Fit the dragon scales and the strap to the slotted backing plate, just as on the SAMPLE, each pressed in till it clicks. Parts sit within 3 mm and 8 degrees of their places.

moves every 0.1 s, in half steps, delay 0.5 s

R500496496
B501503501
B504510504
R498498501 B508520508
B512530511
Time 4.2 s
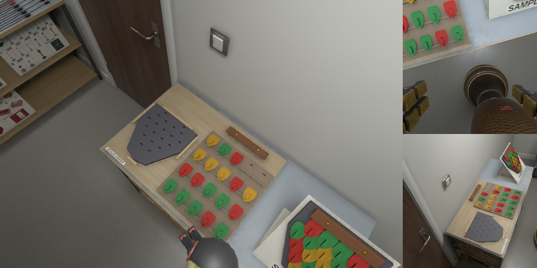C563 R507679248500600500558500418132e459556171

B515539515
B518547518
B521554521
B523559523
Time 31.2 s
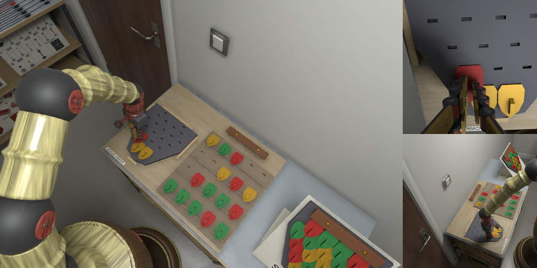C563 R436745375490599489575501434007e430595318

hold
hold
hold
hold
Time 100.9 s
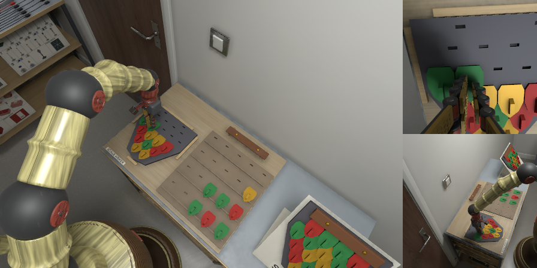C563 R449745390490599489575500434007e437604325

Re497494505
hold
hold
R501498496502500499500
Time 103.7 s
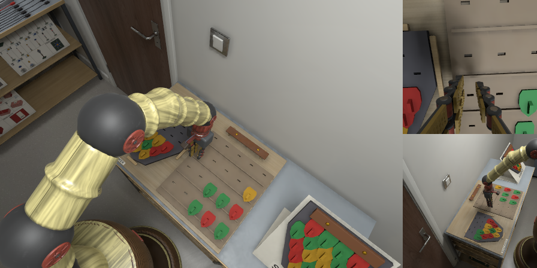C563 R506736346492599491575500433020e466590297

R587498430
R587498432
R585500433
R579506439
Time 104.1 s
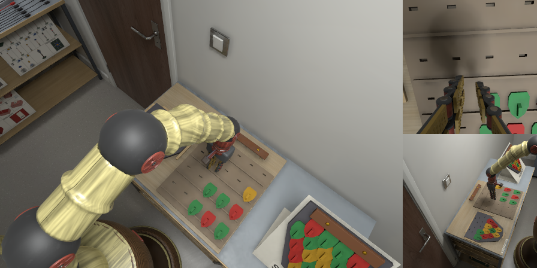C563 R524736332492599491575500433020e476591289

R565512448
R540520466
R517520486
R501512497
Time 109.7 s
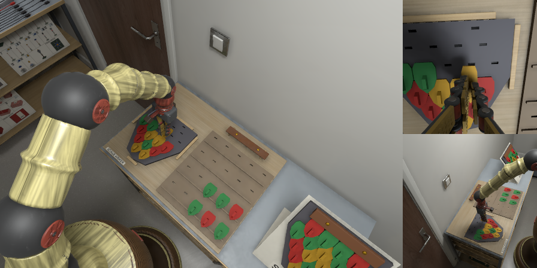C563 R461737379493599490575499434003e442593314

hold
hold
hold
hold
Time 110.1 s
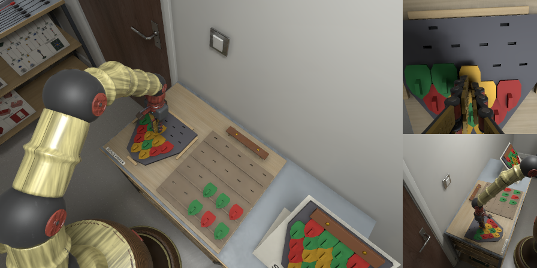C563 R458742382492599491575500434004e441597318

hold
R503496495
hold
hold
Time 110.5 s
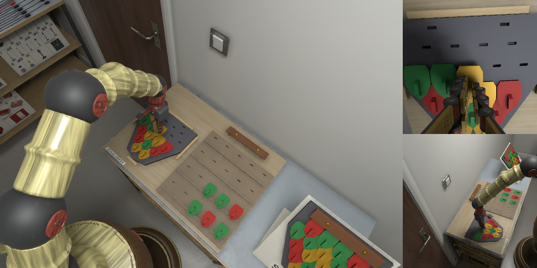C563 R458742382492599491575500434006e440597318

hold
R501498497
R501500497
R501504497
R501506497
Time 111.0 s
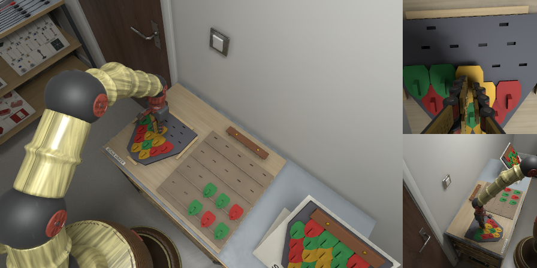C563 R458742382492599491575500434007e441597318

R501508497
R501508497498500501500
R499508498
R499508498497500503500
R501508496
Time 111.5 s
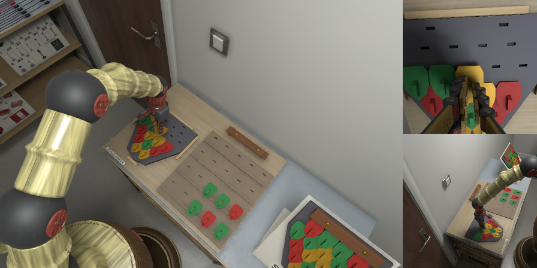C563 R459743382492599491575500434007e441598318

R501512496497500503500
R500516494
hold
hold
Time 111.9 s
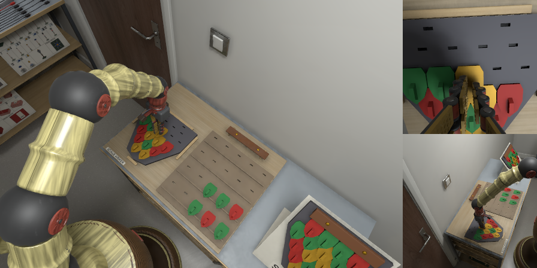C563 R459745382492599490575500434007e442600320

hold
R501506496501500497513
R499498496503500495500
R499496496503500497500
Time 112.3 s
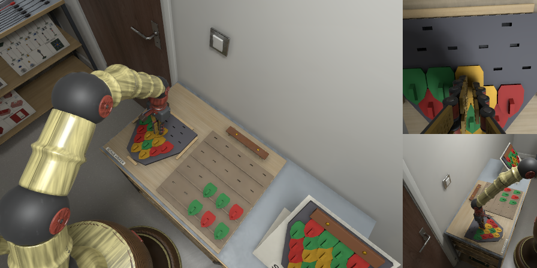C563 R459745382490599489575500434007e442601320

hold
R501496496
hold
hold
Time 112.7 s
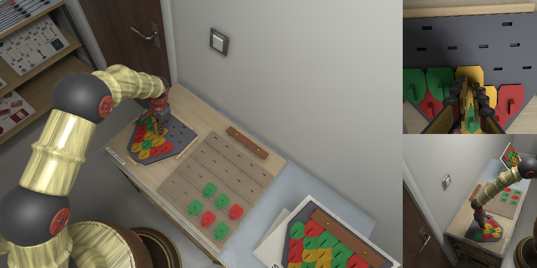C563 R459745382491599490575500434007e442600320

hold
R499486496
R504472492
R519458475
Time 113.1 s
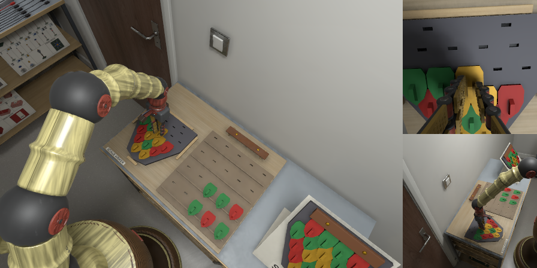C563 R459745382492599491575500434019e441599319

R537454452
R555466430
R566480418
R571494412
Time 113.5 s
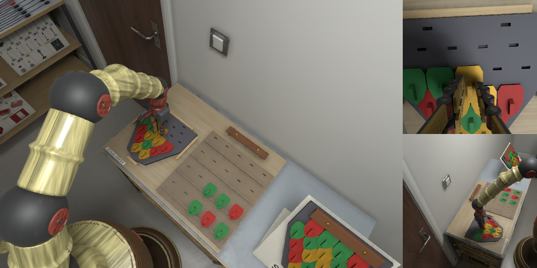C563 R459744381492599491575500434020e441598318

R571496412
R571498412
R570496410
R570496410
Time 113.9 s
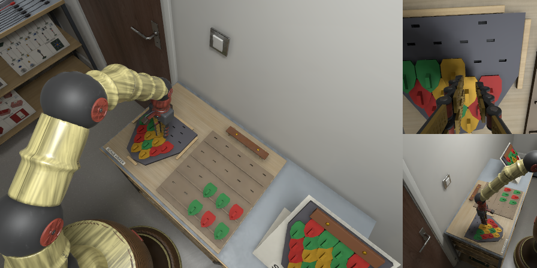C563 R467737371492599491575500434020e446590309

R571496412
R571498412
R571498412
R570498410
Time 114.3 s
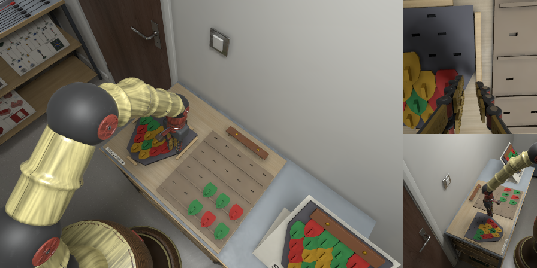C563 R482737353491599492575501433020e454586300

R571500412
R564506418
R555514430
R534520455
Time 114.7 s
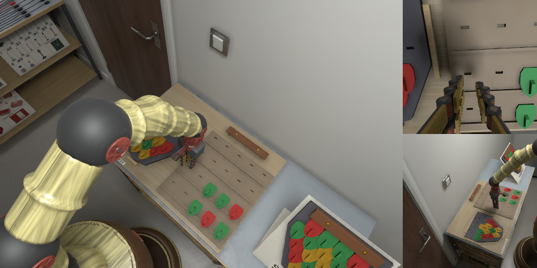C563 R498737332491599492575501433020e461584290

R515520481
R503512495
hold
hold
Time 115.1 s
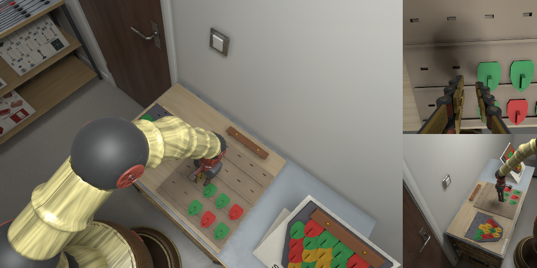C563 R510738317491599492575501433020e469585282

hold
hold
hold
R500498500
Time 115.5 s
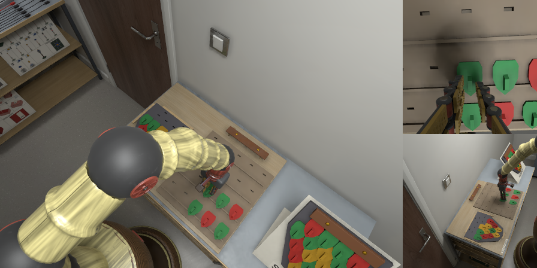C563 R514742313492599491575500433020e471587282

hold
hold
hold
R499506498500498500500
R499516498
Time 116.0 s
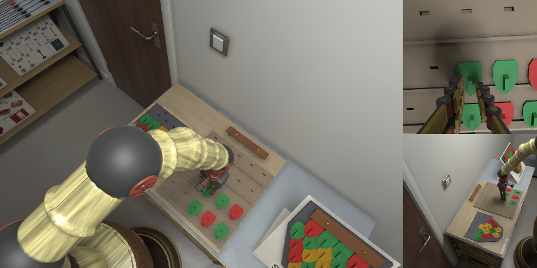C563 R514741313492599491575500434020e471587282

R499520498
R499514498500500500480
R499508498
R499502498
Re509498510
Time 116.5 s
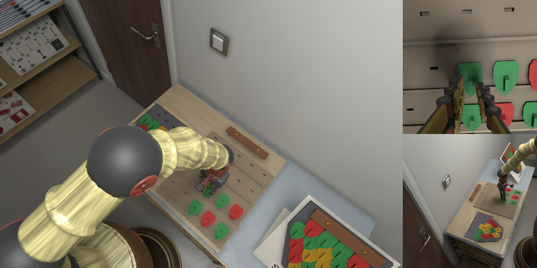C563 R514743313492599491575500434020e472588283

hold
hold
R499498498
hold
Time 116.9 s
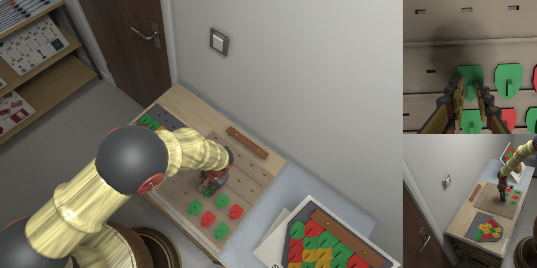C563 R514746313492599490575500434020e473590284

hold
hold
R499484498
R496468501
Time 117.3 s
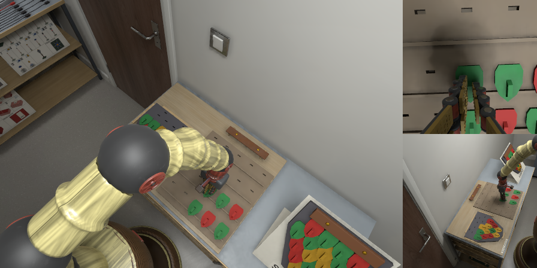C563 R514746313492599491575500434007e474589284

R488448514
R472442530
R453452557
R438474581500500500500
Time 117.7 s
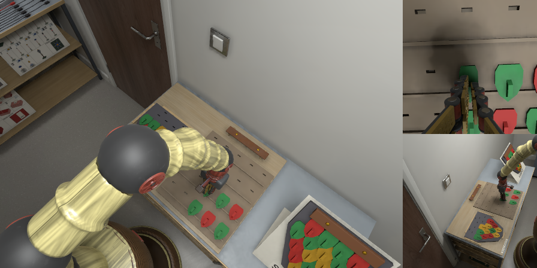C563 R514746313492599491575500434003e473589284

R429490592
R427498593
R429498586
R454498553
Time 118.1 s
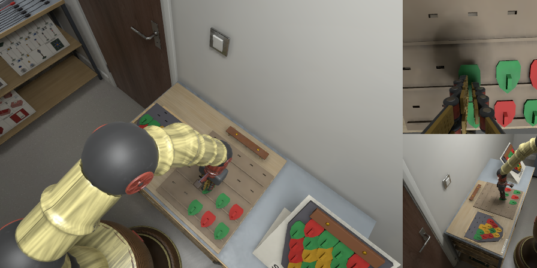C563 R510736318492599491575500434006e466583284

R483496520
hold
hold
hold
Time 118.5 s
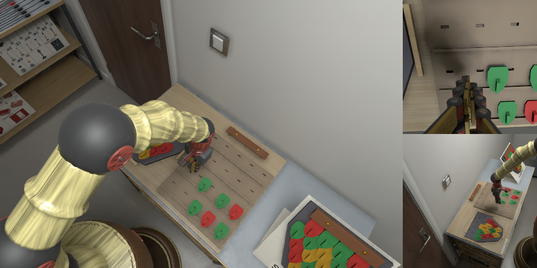C563 R494734339493599490575499434000e458584294

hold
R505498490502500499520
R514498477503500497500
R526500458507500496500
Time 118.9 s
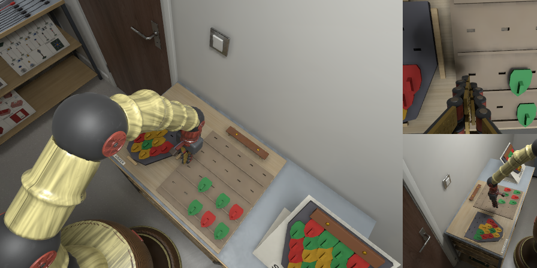C563 R492734342492599490575500434000e457584295

R536500442510500493500
R545504425512500492500
R551506418514500491500
R549514423512500492500
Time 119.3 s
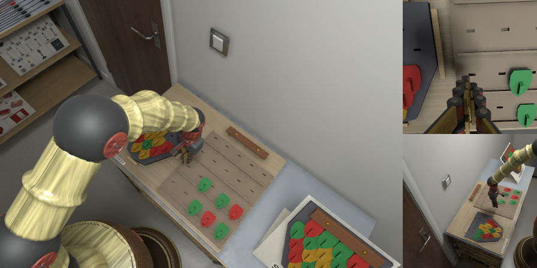C563 R493735341493599491575500434000e457584294

R539520439510500491500
R524522463508500491500
R510520484504500494500
hold
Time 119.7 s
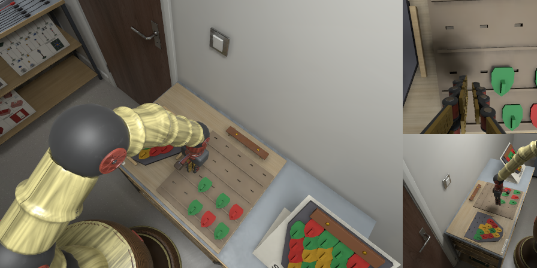C563 R501736328497600499575501434016e460580284

R497502499
hold
hold
hold
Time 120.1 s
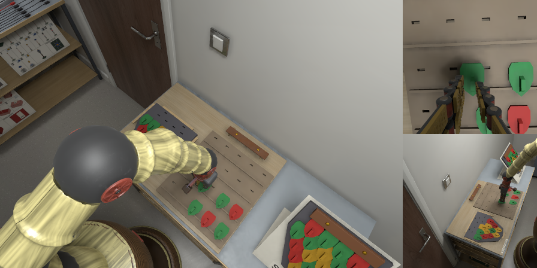C563 R508740318503600506575502434020e464581279

hold
R501508497
R502516499502500499500
R502518499
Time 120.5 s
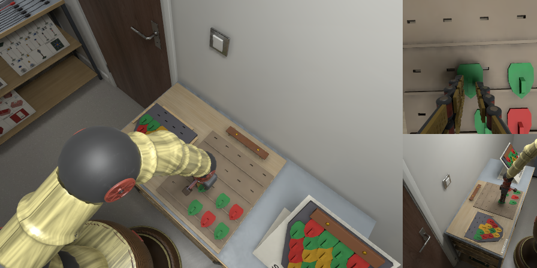C563 R508741317503600506575501434020e464582279

R502512499500500500480
R499506498500500500500
R497502499
R497502499
hold
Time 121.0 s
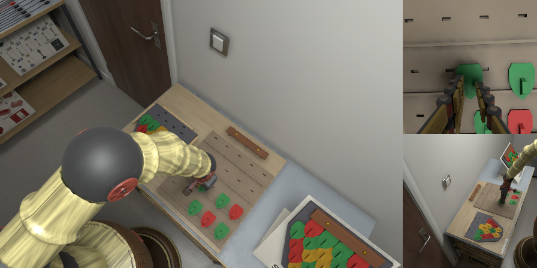C563 R508744318504600506575502434020e466584280

hold
hold
hold
hold
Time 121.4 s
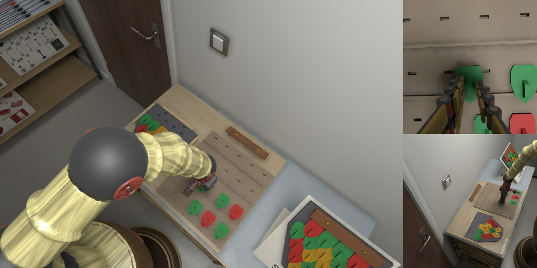C563 R508745318504600506575501434017e466585281

hold
R497488499
R496474501
R491452511
